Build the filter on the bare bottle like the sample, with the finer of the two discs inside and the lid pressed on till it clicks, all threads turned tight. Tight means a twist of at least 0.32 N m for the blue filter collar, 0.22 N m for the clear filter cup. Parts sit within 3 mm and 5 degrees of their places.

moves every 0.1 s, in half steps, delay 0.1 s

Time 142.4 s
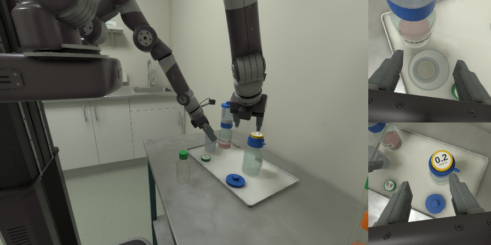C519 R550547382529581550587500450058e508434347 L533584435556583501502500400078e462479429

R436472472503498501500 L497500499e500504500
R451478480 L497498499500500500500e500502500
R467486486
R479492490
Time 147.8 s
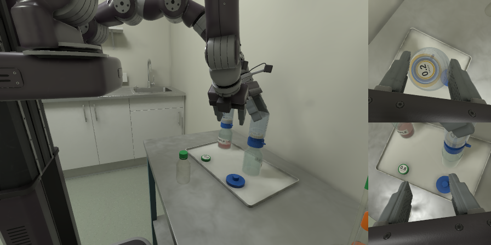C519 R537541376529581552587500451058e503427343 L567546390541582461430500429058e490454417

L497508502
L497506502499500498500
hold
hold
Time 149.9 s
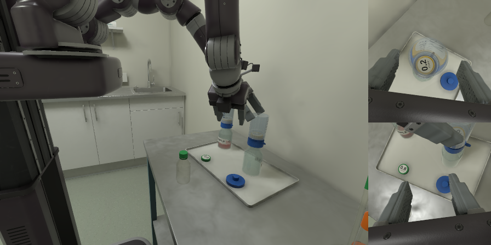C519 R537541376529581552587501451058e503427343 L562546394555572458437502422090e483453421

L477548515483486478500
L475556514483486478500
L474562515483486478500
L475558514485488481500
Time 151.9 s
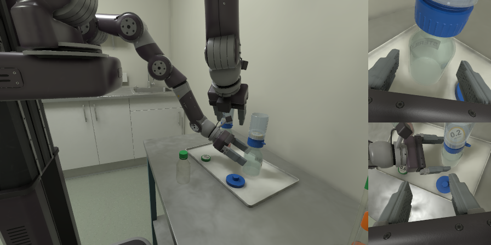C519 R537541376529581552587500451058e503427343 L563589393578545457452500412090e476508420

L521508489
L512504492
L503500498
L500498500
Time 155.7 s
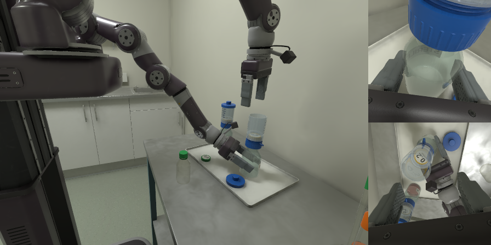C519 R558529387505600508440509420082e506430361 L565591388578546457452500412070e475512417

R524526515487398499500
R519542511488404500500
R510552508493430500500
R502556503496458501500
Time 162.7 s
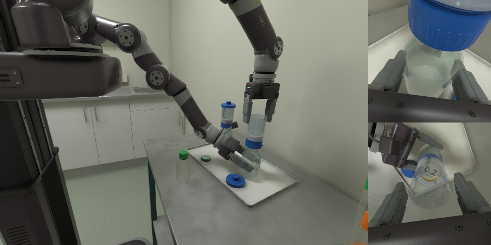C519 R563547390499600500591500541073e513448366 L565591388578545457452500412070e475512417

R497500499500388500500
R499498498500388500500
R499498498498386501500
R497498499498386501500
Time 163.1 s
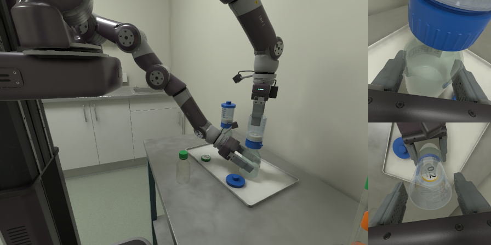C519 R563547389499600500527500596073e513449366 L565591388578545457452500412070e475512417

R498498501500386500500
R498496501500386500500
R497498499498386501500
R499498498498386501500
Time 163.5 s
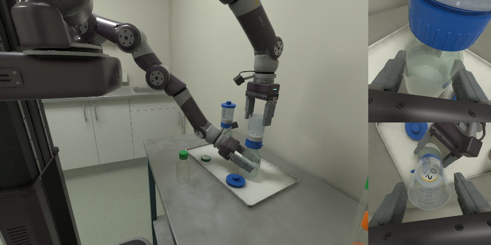C519 R563547390499600499443500582073e513449366 L565591388578545457452500412070e475512417

R499498498500386500500
R497498499500386500500
R498498501500388500500
R498498501500386500500
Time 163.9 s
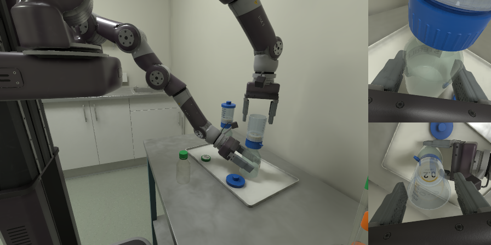C519 R563547390500600499400500509073e513448366 L565591388578545457452500412070e475512417

R497498499500386500500
R497498499500386500500
R499498498498386501500
R499500498498386501500
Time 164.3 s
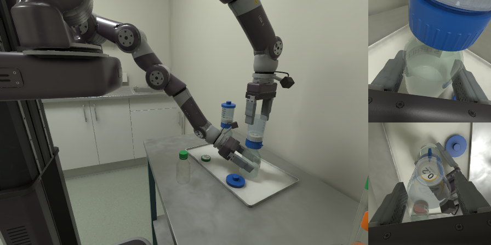C519 R564547389500600499430499429073e513448366 L565591388578545457452500412070e475512417

R498500501500388500500
R498498501502386499500
R497496499500400500500
R497498499500434500500
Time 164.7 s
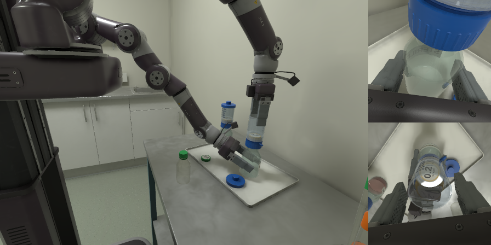C519 R564547390500600500497500400073e513448366 L565591388578545457452500412070e475512417

R497498499500462500476
R497498499
R497498499500498500500
hold
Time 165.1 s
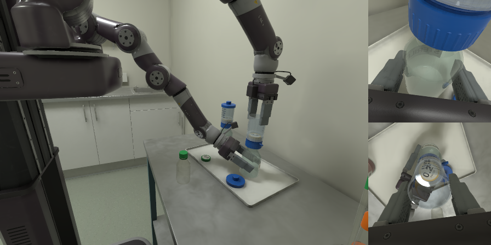C519 R564547389500600500522500402058e513448366 L565591388578545457452500412070e475512417

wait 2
R498500501500518500500
R497500499500560500500
R497502499502594499500
R497502499502606499500
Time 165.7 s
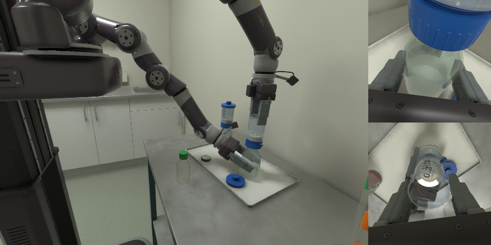C519 R564547389500600500481500402058e513448366 L565591388578545457452500412070e475512417

R498502501500606500500
R498500501500608500500
R497502499502610499500
R497502499502608499500
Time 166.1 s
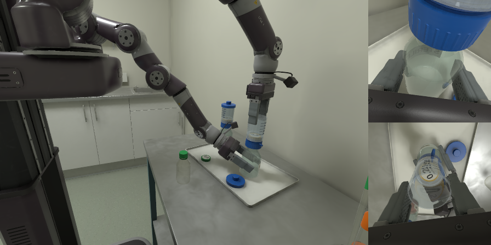C519 R563547389500600499415499448058e513448366 L565591388578545457452500412070e475512417

R497502499500608500500
R497502499500610500500
R497502499501608497500
R497502499501606497500
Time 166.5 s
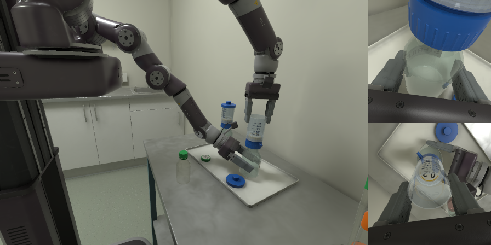C519 R563547390499600499404500529058e513449366 L565591388578545457452500412070e475512417

R497502499500606500500 L498498501
R499502498500608500500
R497504499499608498500
R497502499499608498500
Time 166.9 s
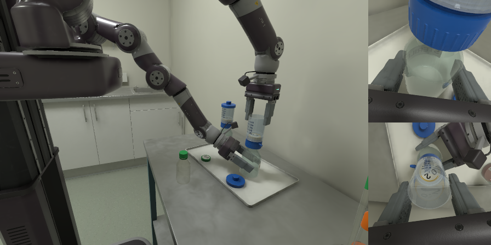C519 R564547390499600500456500590058e513449366 L565591388578545457452500412070e475512417

R497502499499608498500
R497502499499608498500
R497502499499608498500
R497502499500608500500
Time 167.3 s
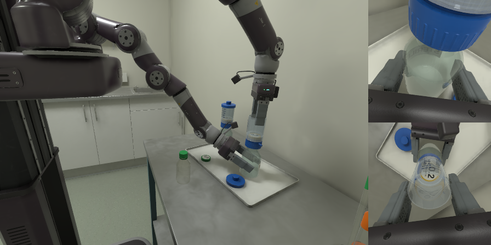C519 R564547390499600500537500593058e513449366 L565591388578545457452500412070e475512417

R497502499500610500500
R496502501500608500500
R496502501500608500500
R497502499500608500500
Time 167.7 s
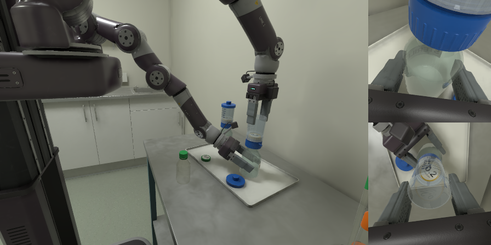C519 R564547389499600500594500535058e513449366 L565591388578545457452500412070e475512417

R497500499500608500500
R497502499500608500500
R497502502500608500500
R497502502500610500500
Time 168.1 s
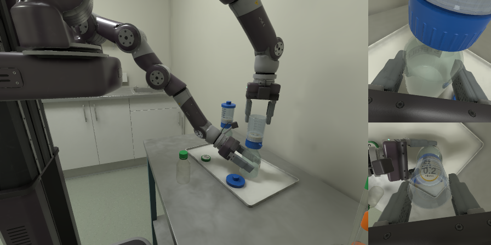C519 R564547389500600500588500453058e513449366 L565591388578545457452500412070e475512417

R498500501500590500500
R497500499500548500500
hold
hold
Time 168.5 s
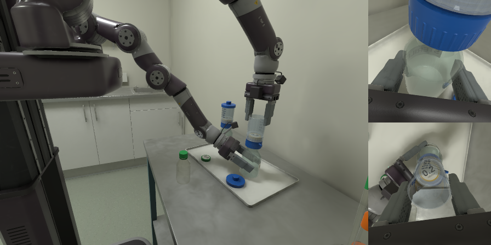C519 R564547389500600500562500422058e513449366 L565591388578545457452500412070e475512417

R498500501500500500515
hold
R498498501500496500500
R497498499500460500500
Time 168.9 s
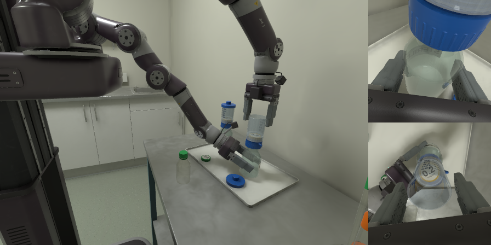C519 R564547389500600500563500422073e513449366 L565591388578545457452499412070e475512417

R497498499500414500500
R498498501500392500500
R498496501500386500500
R496496501500386500500
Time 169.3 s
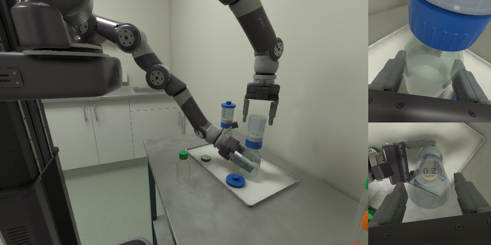C519 R564547389499600500599501486073e513449366 L565591388578545457452499412070e475512417

R496498501500386500500
R498500501500386500500
R498498501500386500500
R497498499500386500500
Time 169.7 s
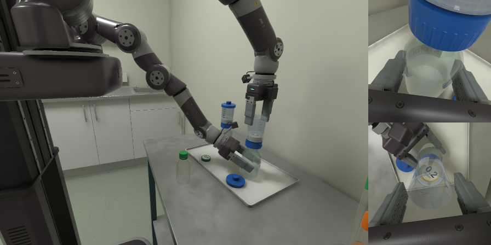C519 R564547390499600500574500568073e513449366 L565591388578545457452499412070e475512417

R497498499500386500500
R497498499498386501500
R498498501498386501500
R498498501500386500500
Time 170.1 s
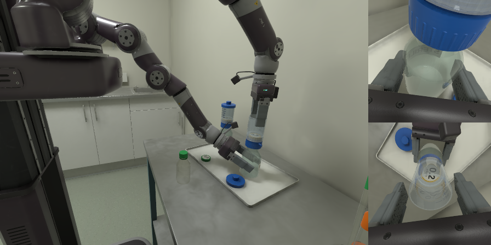C519 R563547389499600499495500600073e513449366 L565591388578545457452500412070e475512417

R497498499500386500500
R497498499500386500500
R498498501500388500500
R498498501500388500500
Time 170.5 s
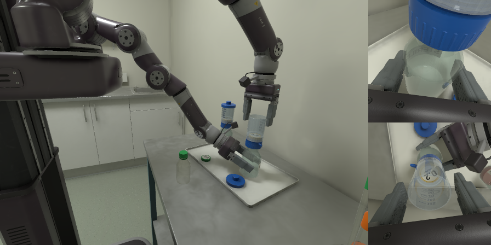C519 R563547389499600500427500568073e513449366 L565591388578545457452500412070e475512417

R497498499498386501500
R497498499497386499500
R498498501500386500500
R498498501500386500500
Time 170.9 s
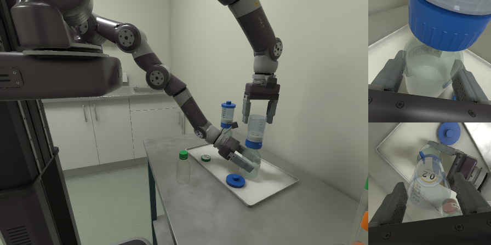C519 R563547390500600499403499477073e513449366 L565591388578545457452499412070e475512417

R499498498500386500500
R497498499500386500500
R498498501500386500500
R498498501500386500500
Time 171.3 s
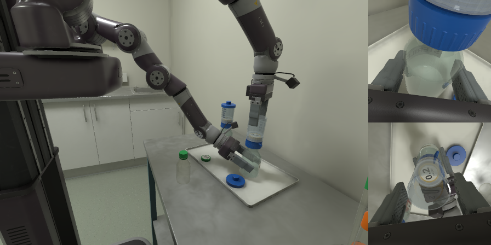C519 R564547389500600500456500410073e513449366 L565591388578545457452500412070e475512417

R497498499500388500500
R497498499500416500500
R496498501500450500476
R496498501500476500500
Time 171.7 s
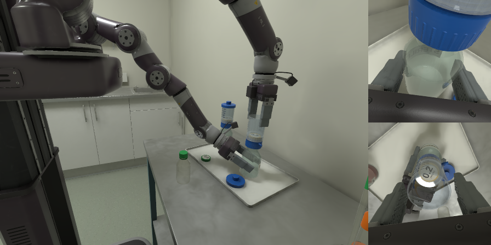C519 R564547389500600500519500402058e513448366 L565591388578545457452500412070e475512417

hold
R498498501
hold
hold
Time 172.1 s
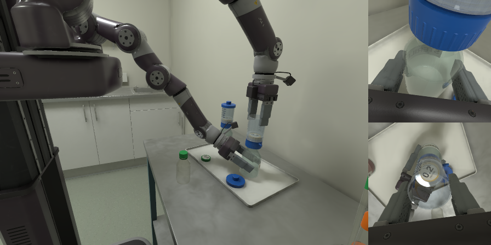C519 R564547389500600500522500402058e513449366 L565591388578545457452499412070e475512417

R497498499500502500500
R497500499500538500500
R497500499500582500500
R497502499500602500500
R498502501500606500500
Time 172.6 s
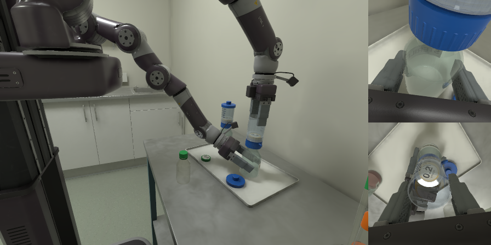C519 R564547389500600500481500402058e513449366 L565591388578545457452500412070e475512417

R497502499500608500500
R497502499501608497500
R497502499499608498500
R498502501500608500500
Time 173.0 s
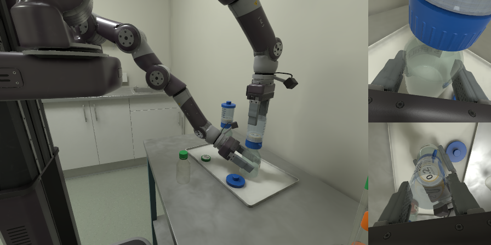C519 R563547389500600499415500448058e513449366 L565591388578545457452500412070e475512417

R497502499502608499500
R497502499501610497500
R497502499499608498500
R499502498500608500500
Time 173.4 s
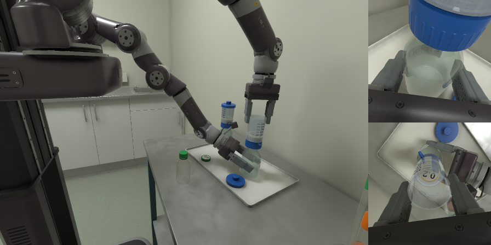C519 R563547390499600499402500518058e513449366 L565591388578545457452500412070e475512417

R499502498499608498500
R497502499499608498500
R497502499499608498500
R497502499499608498500
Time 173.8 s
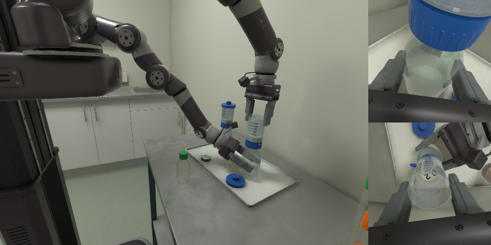C519 R564547390499600500456500590058e513450366 L565591388578545457452500412070e475512417

R497504499499608498500
R496502498499608498500
R496502498499608498500
R497502499500608500500
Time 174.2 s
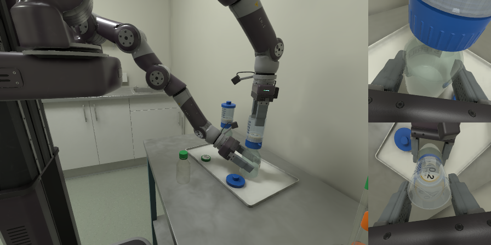C519 R564548390499600500537500593058e513449366 L565591388578545457452500412070e475512417

R497502499500610500500
R496502501500608500500
R496502501500606500500
R496502501500608500500
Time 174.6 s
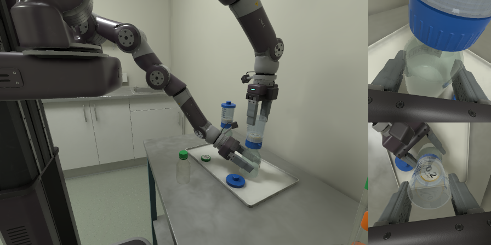C519 R564548389500600501594500535058e513449366 L565591388578545457452500412070e475512417

R497502499500608500500
R498502501500608500500
R498502501500608500500
R496502501500606500500
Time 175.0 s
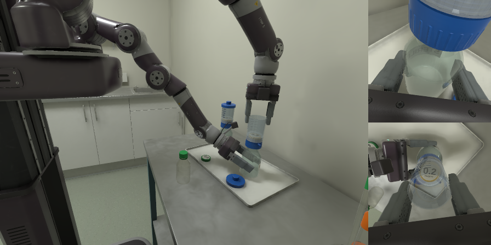C519 R564548389500600500589500454058e513449366 L565591388578545457452499412070e475512417

R497502499500572500500
R498502501500526500500
hold
hold
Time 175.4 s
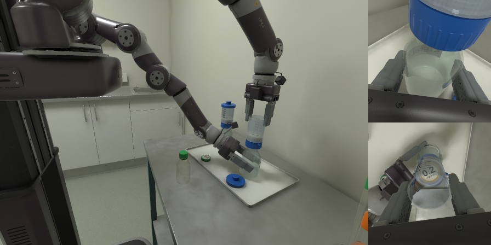C519 R564548389500600500562500421058e513449366 L565591388578546457452500412070e475512417

R497498499500500500500
hold
hold
R498498501
R498498501500500500515
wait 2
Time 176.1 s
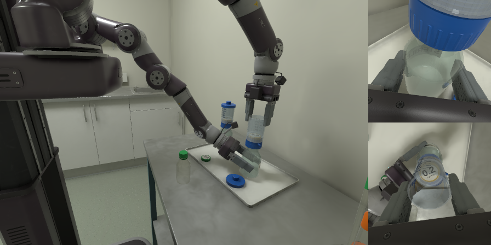C519 R564548390500600500562500421073e513449366 L565591388578545457452499412070e475512417

hold
hold
R497498499500468500500
R497498499500420500500
R496498501500394500500
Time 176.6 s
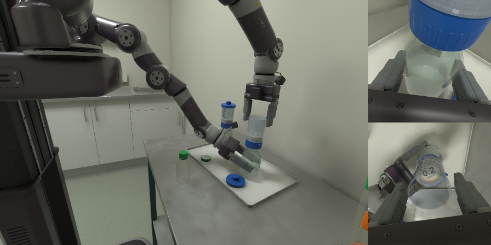C519 R564548389500600500575500434073e513449366 L565591388578545457452500412070e475512417

R496498501500386500500
R498498501500386500500
R498498501500386500500
R497498499500388500500
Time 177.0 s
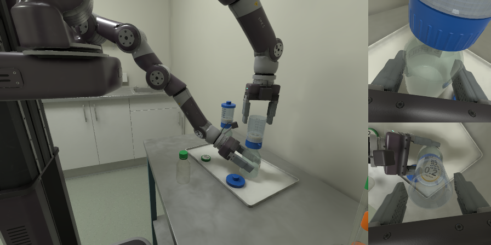C519 R564548390499600500599500515073e513449366 L565591388578545457452500412070e475512417

R497498499500388500500
R497498499500386500500
R497498499498386501500
R497498499498386501500
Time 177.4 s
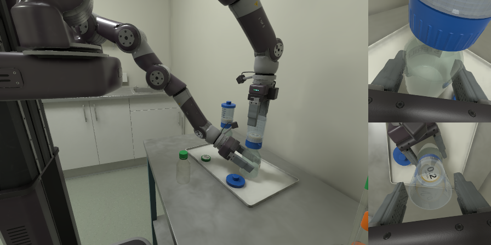C519 R563548389499600500552500586073e513449366 L565591388578545457452500412070e475512417

R498498501500386500500
R498498501500386500500
R497498499500386500500
R497498499500388500500
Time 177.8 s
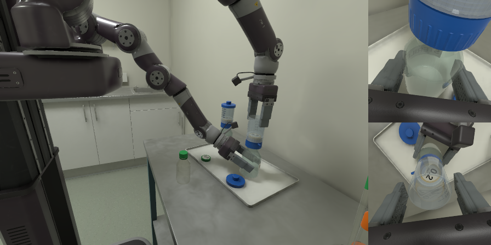C519 R564548390499600500467500594073e513449366 L565591388578545457452500412070e475512417

R497498499498386501500
R497498499498386501500
R498498501500384500500
R498498501500386500500
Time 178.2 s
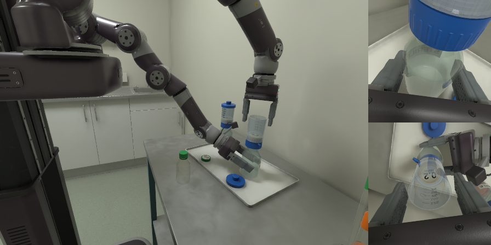C519 R564548389499600499406500535073e513449366 L565591388578545457452500412070e475512417

R497498499500386500500
R497498499500388500500
R498498501500386500500
R498498501500386500500
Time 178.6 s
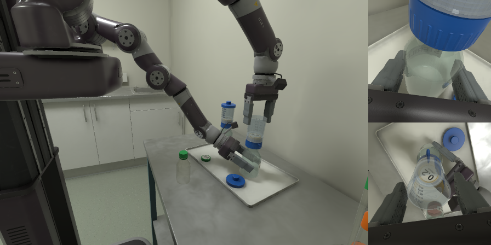C519 R564548389500600499413500450073e513449366 L565591388578545457452500412070e475512417

R497498499500386500500
R497498499500386500500
R498498501500386500500
R498498501500408500500
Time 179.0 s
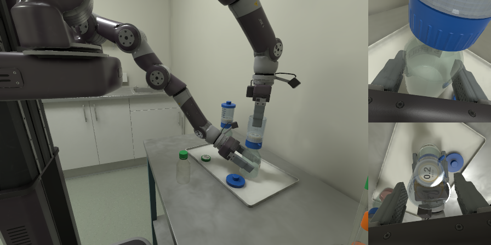C519 R564548389500600500483500401073e513449366 L565591388578545457452500412070e475512417

R497498499500442500476
R497498499500472500500
hold
hold
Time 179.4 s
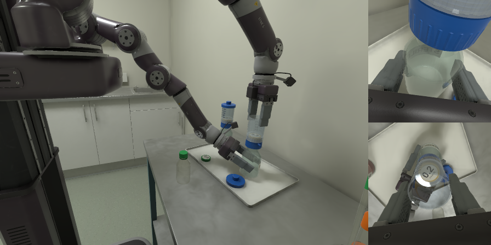C519 R564548389500600500522500402058e513449366 L565591388578545457452500412070e475512417

hold
hold
R497498499500510500500
R497500499501550497500
R497502499501590497500
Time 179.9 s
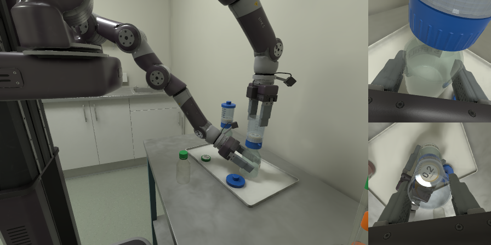C519 R564548389500600500505500400058e513449366 L565591388578545457452500412070e475512417

R498502501500606500500
R498502501500608500500
R497502499502608499500
R497502499502608499500
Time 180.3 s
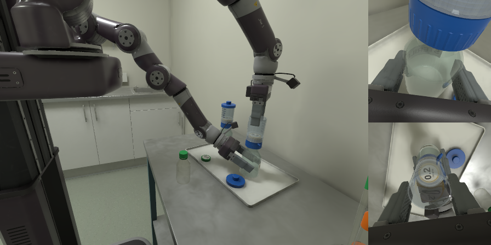C519 R564548389500600499430500429058e513449366 L565591388578545457452500412070e475512417

R497500499500608500500
R497502499500608500500
R497502499501608497500
R497502499501606497500
